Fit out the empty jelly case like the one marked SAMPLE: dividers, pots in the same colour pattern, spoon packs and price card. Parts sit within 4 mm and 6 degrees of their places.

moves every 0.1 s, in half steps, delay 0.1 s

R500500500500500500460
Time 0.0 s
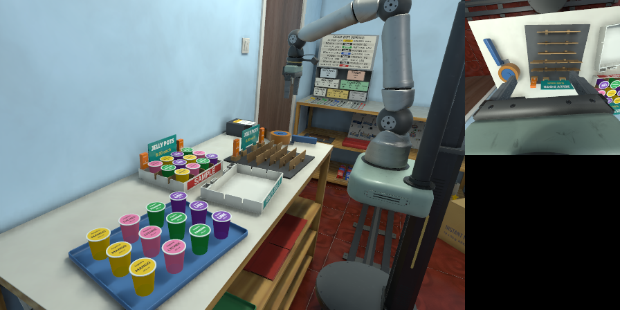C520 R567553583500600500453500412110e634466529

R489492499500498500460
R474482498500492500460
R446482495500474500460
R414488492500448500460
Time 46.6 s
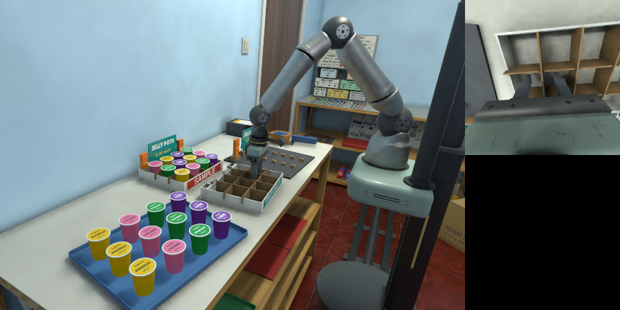C520 R527616506501600500461500408069e585489515

hold
R500490500
R500474500
R500454500
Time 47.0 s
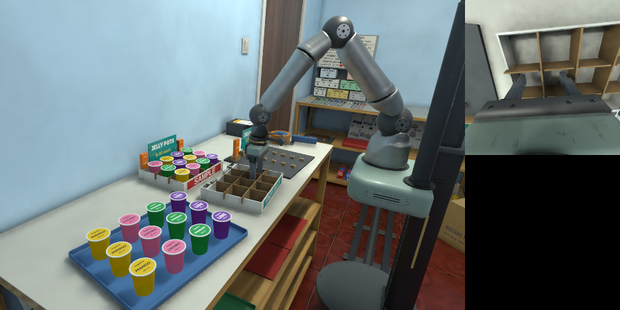C520 R527614506500600500461500408069e586487515

R497436501500498500500
R481420510500486500500
R459412526500468500500
R435428543500454500500
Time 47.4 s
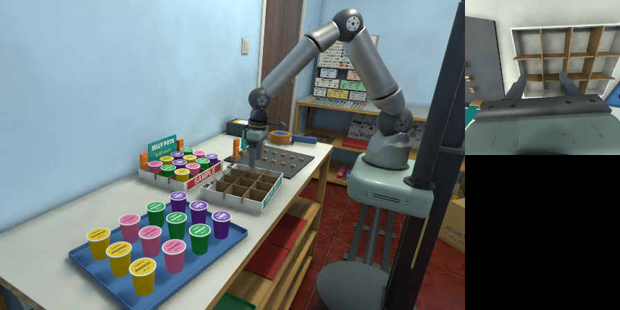C520 R523597508500600500472500404069e593482517

R411458555500450500500
R402490559500452500500
R408510556500458500500
R434522540500470500500
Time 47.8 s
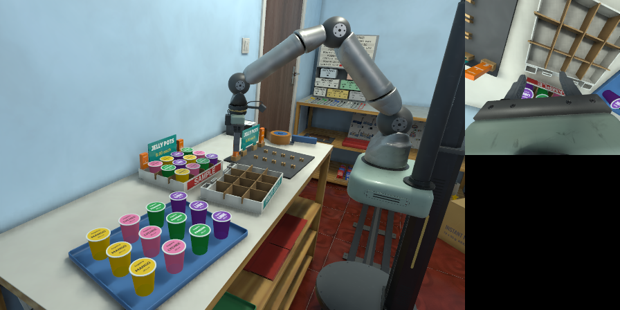C520 R503592520500600500508500400069e583492526

R466534523
R489530508
R497514501
hold
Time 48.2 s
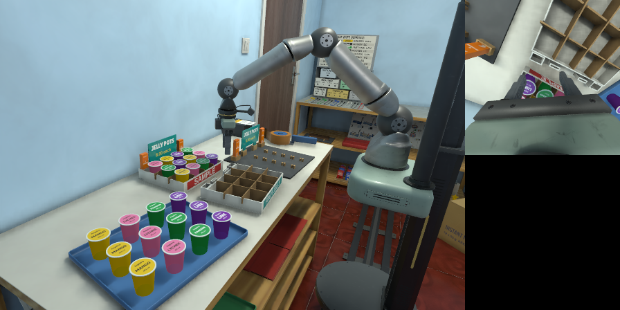C520 R498598523500600500513500401069e578497527

hold
hold
B500502500
B500508500
B500516500
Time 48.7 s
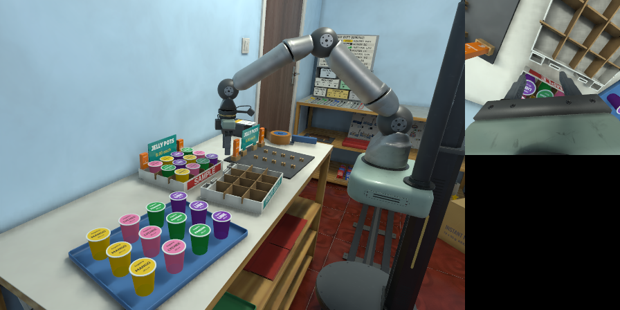C520 R498598523500600500513500401069e578497526

B500525500
B500534500
B501541500
B501547499
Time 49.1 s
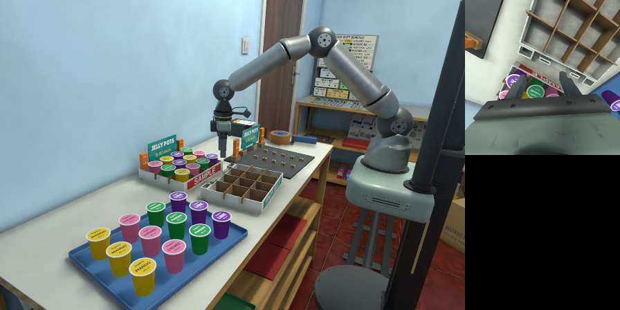C520 R492598512500600500513500401069e571497514

B500553499
B500559500
B500563500
B501566499
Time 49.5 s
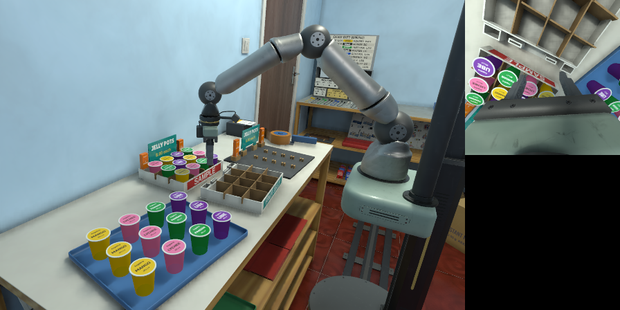C520 R481598491500600500513500401069e559497492

B501568499
B500569500
B500569500
B500568499
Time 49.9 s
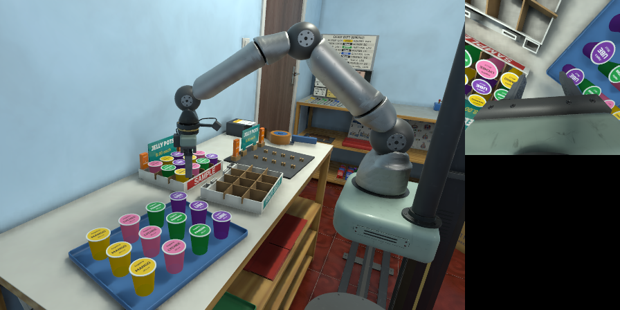C520 R466598465500600500513500401069e544497465

B501566499
B501563500
B500558500
B500553500
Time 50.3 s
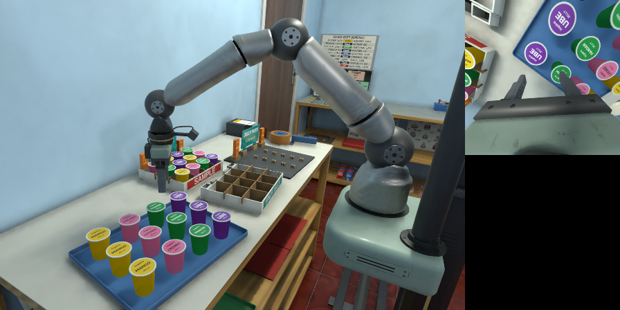C520 R452598440500600500513500401069e531497441

B500547500
B500541499
B500533499
B500525500
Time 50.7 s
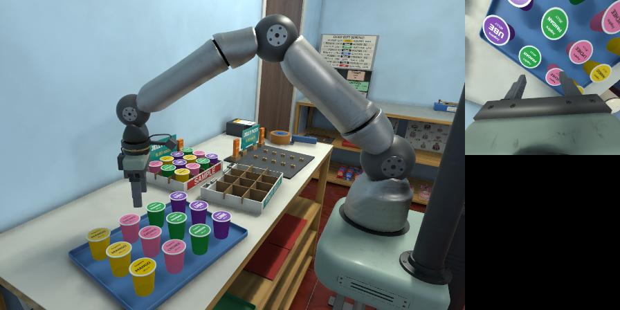C520 R443598422500600500512500401069e522497425

B500517500
B500509500
hold
hold
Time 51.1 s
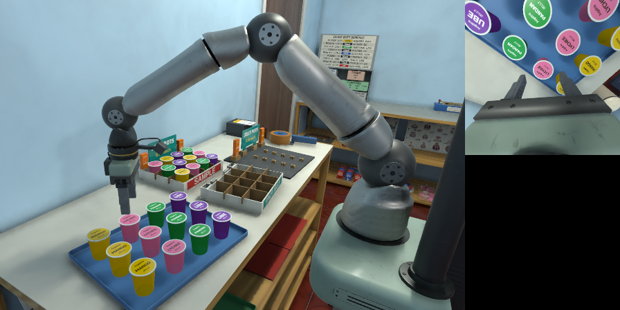C520 R440598417500600500512500401069e519497420

hold
hold
R500502500
R498516499
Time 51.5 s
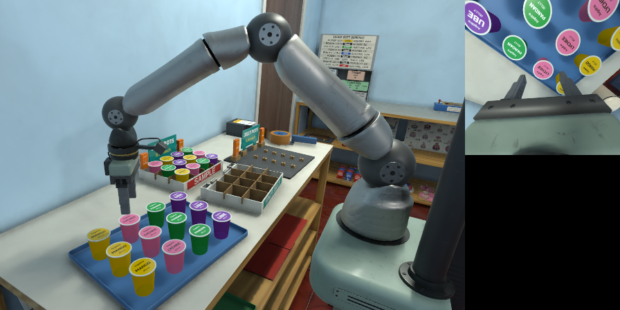C520 R440598417500600500512500401069e520497421

R497534496
R497546496500498500500
R499548497
R500540500
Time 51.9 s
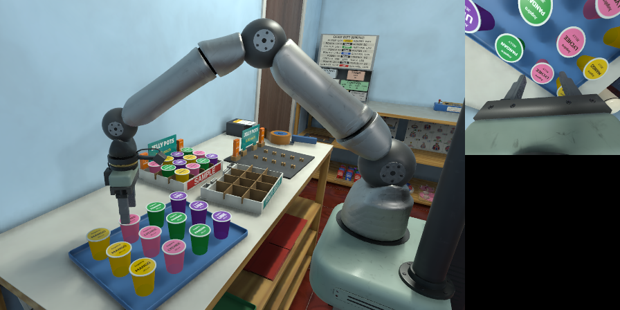C520 R439607416500600500513500401069e516501421

R500530500
R500516500
hold
hold
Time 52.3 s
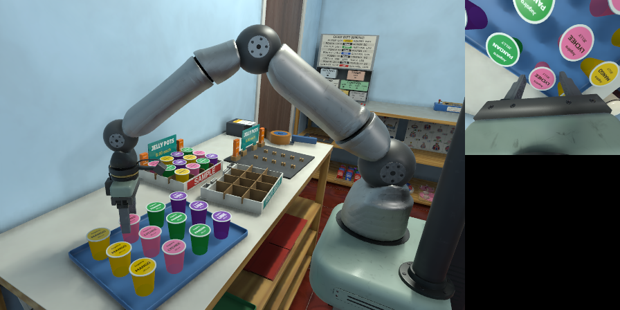C520 R439611416500600500513500401069e515502421

hold
R500500500500500500471
hold
hold
hold
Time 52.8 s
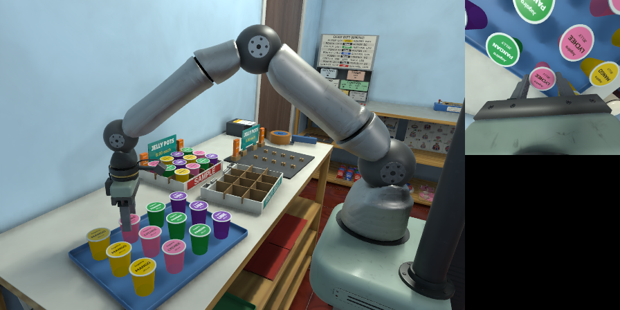C520 R439611416500600500513500401053e515502421

R500490500
R500476500
R500456500
R502440501
R511424513
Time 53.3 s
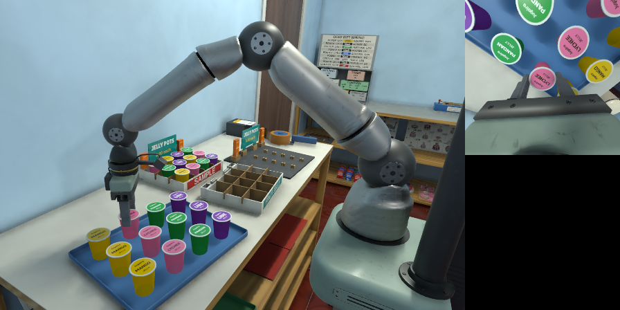C520 R439604416500600500513500401053e518498420

R525412529
R545424548500498500500
R564458567500492500500
R577484583499490497500
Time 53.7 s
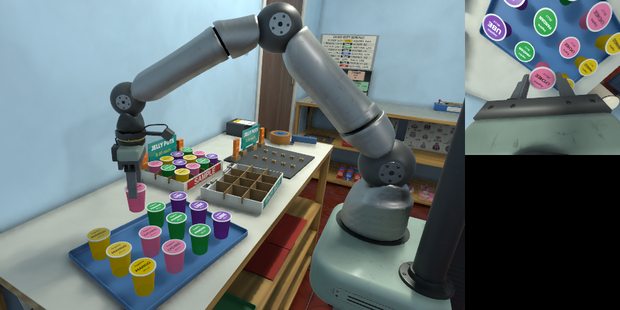C520 R447588424499600500515500401053e530488424

R581496587499488497500
R581500587500488500500
R581500587500490500500
R581498587501490498500
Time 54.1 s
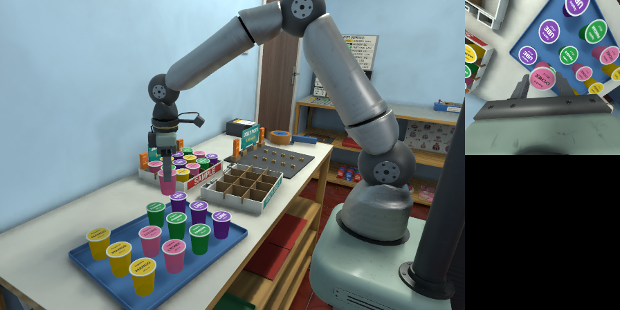C520 R464587444500600500524500403053e542480431

R579498586501488498500
R579498586500488500500
R581500587500488500500
R577504581500490500500
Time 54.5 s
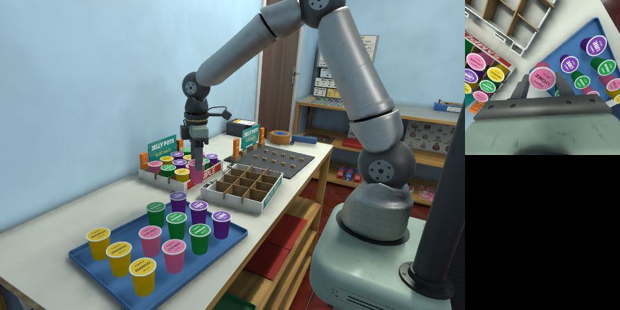C520 R482587463500600500532500405053e553476436

R565512570500494500500
R548522552501496498500
R523530525
R505526507
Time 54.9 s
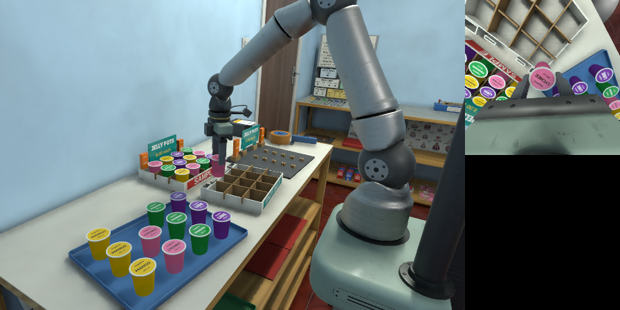C520 R495590476500600500537499407053e556477441

R500512500
hold
R500500500
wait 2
R500514500
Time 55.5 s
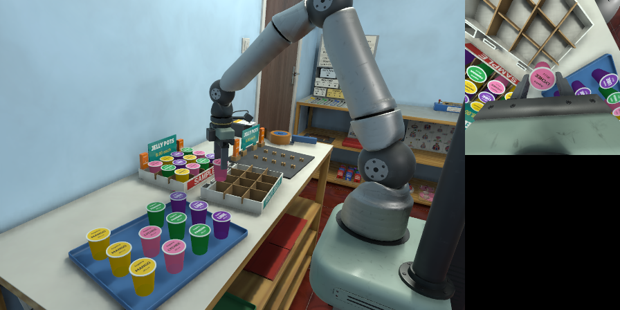C520 R495593477500600500537500407053e555477441

R499532502
R499550502
R500556500
R500550500
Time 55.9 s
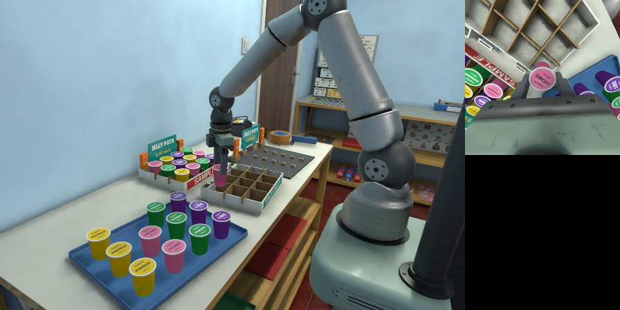C520 R495601477501600500537500407053e551481445

R500540500
R501528498
R499520497
R500510500
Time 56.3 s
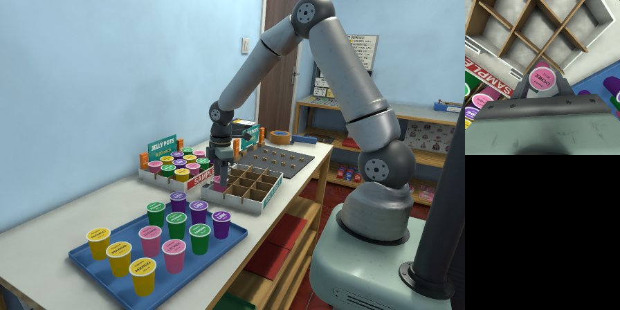C520 R495610477501600500537500407053e547484448

hold
hold
hold
R500500500500500500516
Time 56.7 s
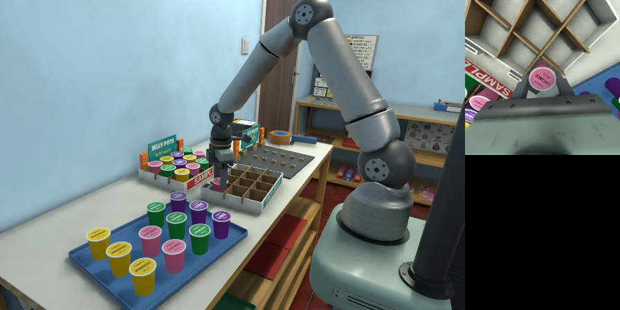C520 R495610477500600500537500407053e547484448

hold
hold
hold
R500498500
R500482500
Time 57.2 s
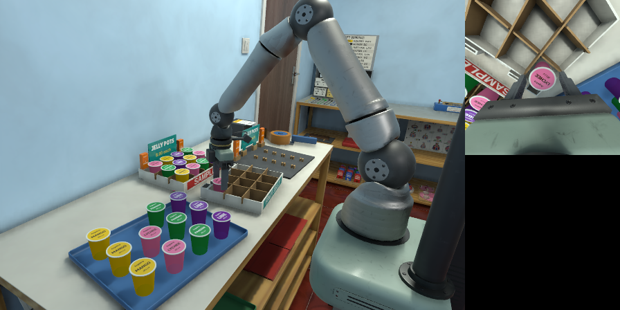C520 R495610477500600500537500407069e548484448

R497464496
R488448485
R471438469500502500500
R449446442500504500500
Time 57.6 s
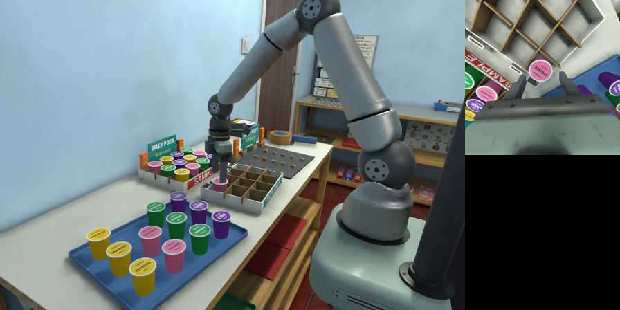C520 R492599473500600500536500407069e551480443

R430464418500508500500
R416480407500510500500
R415492404500510500500
R415498404500510500500
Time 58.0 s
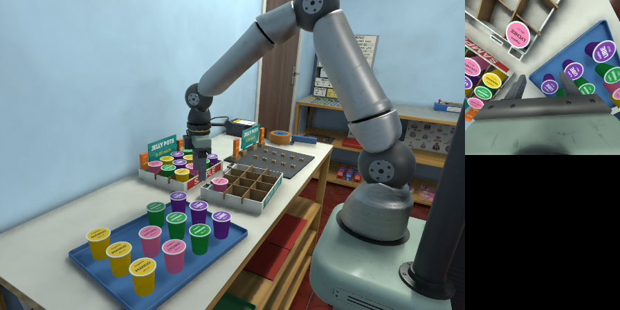C520 R475594454500600500530500405069e544480434

R416500402500508500500
R415500404500508500500
R413500403499510502500
R413500403499510502500
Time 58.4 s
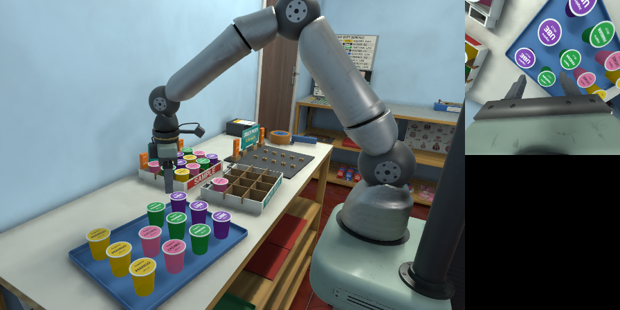C520 R456594432500600500523500403069e532486426

R415500404500510500500
R415502404500510500500
R416506405499508502500
R422510412499506502500
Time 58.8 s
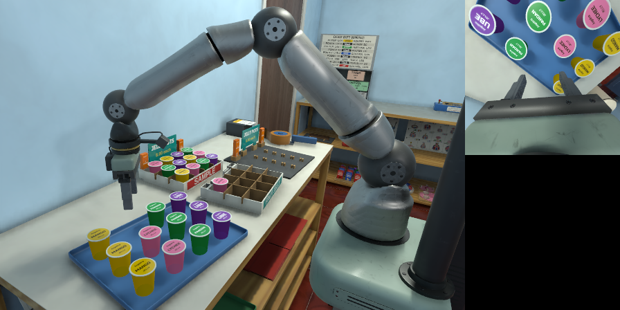C520 R437594411500600500516500401069e518497417

R433516425500506500500
R458526451
R481530476
R492520494
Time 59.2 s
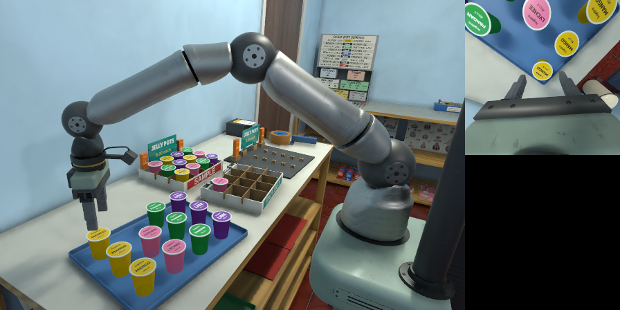C520 R427599399501600500513500401069e510508410

hold
hold
hold
hold
hold
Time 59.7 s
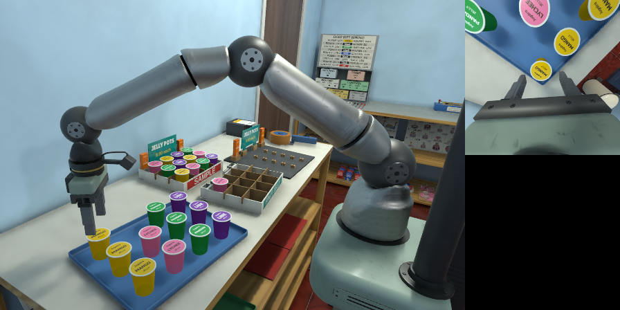C520 R427600399500600500513500401069e510508410

R501500503
hold
R502500501
hold
hold
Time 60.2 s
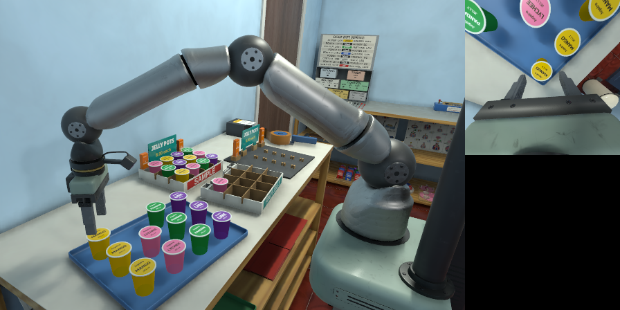C520 R427600399500600500513500401069e510508410

R499514502
R496528503
R496538503
R499536502
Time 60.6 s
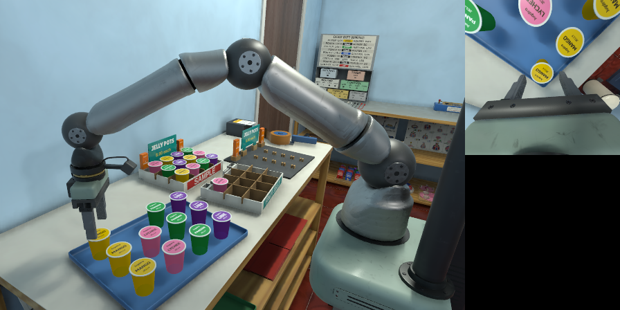C520 R426605400500600500513500401069e508510410

R502532501
R499524502
R500512500
R500504500
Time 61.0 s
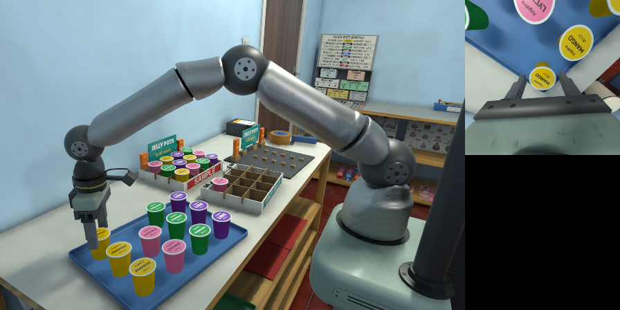C520 R426611400500600500513500401069e507513411

hold
hold
R500500500500500500471
hold
hold
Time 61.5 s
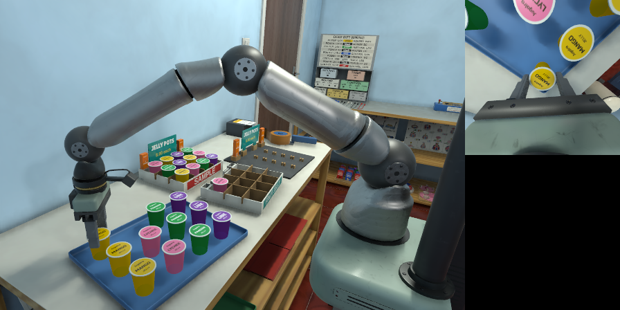C520 R426611400500600500513500401053e507513411

hold
R500490500
R500474500
R501454503
R505434507
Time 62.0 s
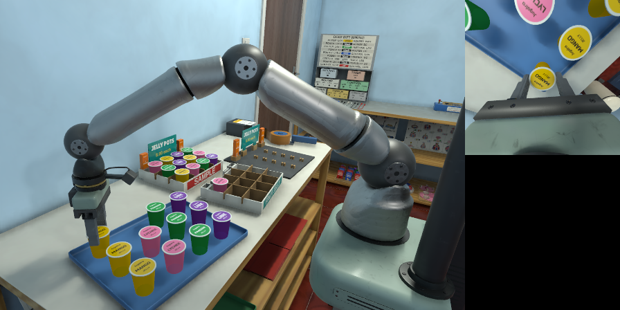C520 R427607400500600500513500401053e509510411

R521424524500498500500
R539422550500496500500
R558436571500494500500
R571458584500492500500
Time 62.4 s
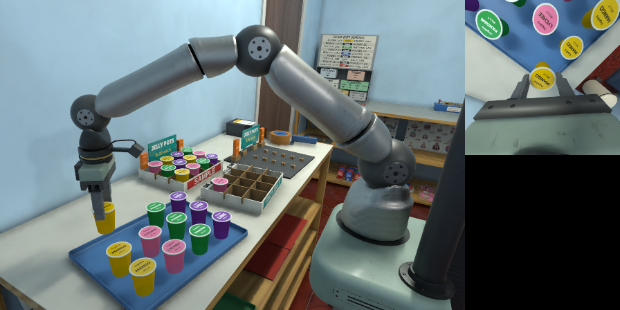C520 R433591408500600500515500401053e519497416

R575478591498492499500
R577490594499492497500
R579496595501492498500
R579498595500492500500
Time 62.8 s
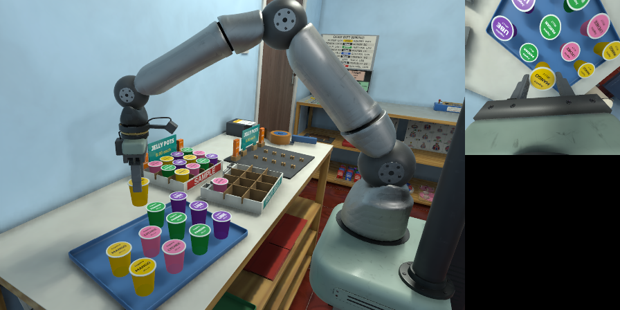C520 R449587428500600500521500402053e532486425

R579500595500494500500
R579500595501494498500
R577498594501492498500
R577500594500492500500
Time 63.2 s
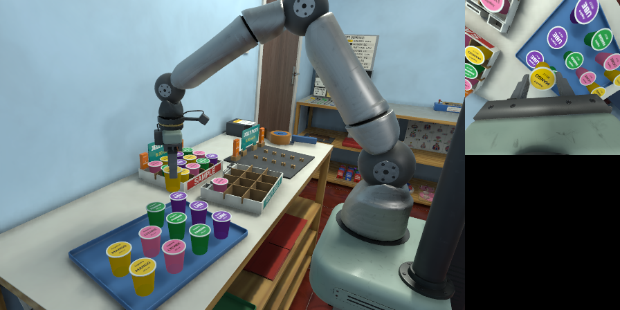C520 R467587449500600500527500404053e543480432

R577500594500492500500
R577498594500492500500
R579500595501492498500
R579502595501492498500
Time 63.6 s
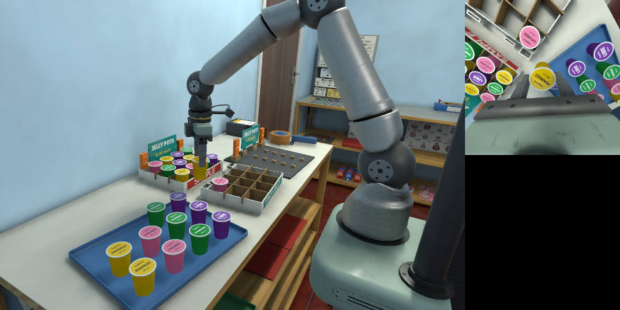C520 R484587470500600500533500406053e553477438

R573506590500494500500
R567514580500496500500
R548520559
R525528531
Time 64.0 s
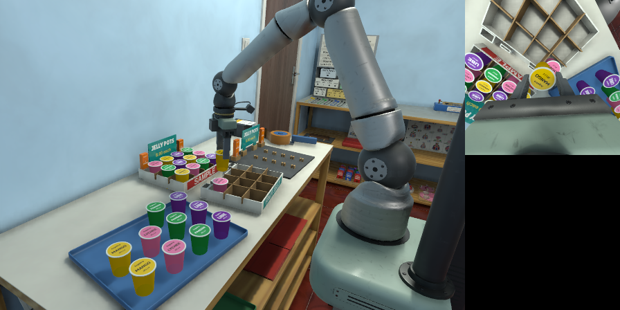C520 R499589489500600500537500407053e558478445

R510524512
R503512504
hold
hold
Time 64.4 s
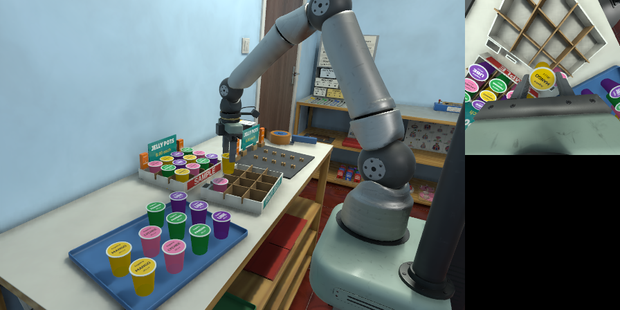C520 R501593491500600500537500407053e557479447

hold
hold
R498514499
R498532499
R500550500
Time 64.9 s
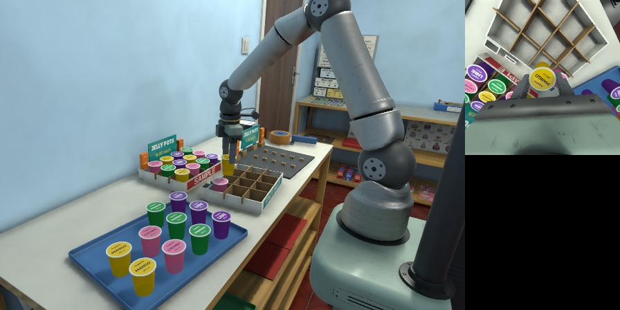C520 R501596491500600500537500407053e556480448

R500556500
R500550500
R500540500
R500528500
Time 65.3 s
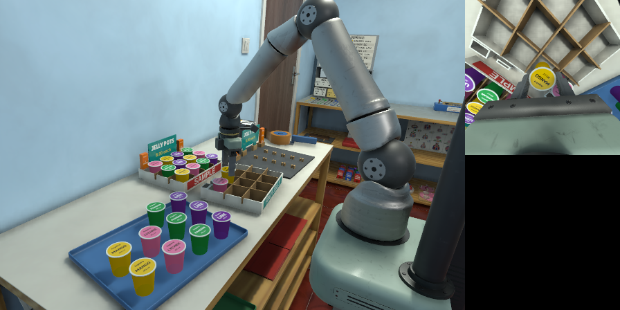C520 R501607491500600500537500407053e551484452

R500520500
R500510500
hold
hold
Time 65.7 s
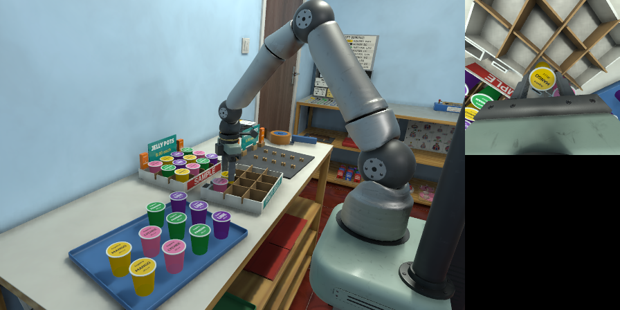C520 R501610491500600500537500407053e550486453

R500500500500500500516
hold
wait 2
R500498500
R500484500
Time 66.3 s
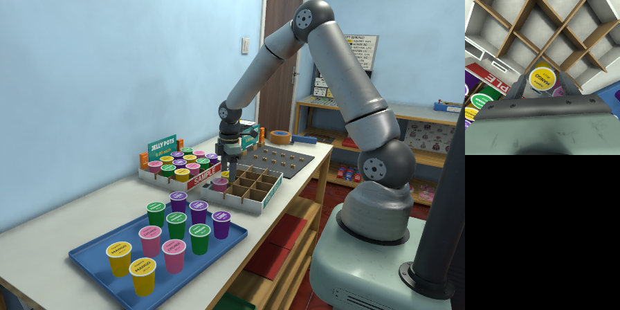C520 R501610491500600500537500407069e550486453

R499466497
R492448489
R479440476500504500500
R454448449500510500500
